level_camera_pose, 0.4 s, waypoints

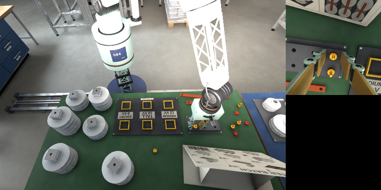R 269 817 335, 0 100 0, -100 0 1, 45. Base. Camera 852, -5 82 57, 100 6 0
R567704334500600500400500501045 B500500500

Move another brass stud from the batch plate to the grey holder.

R567704334500600500400500500074 B500499500
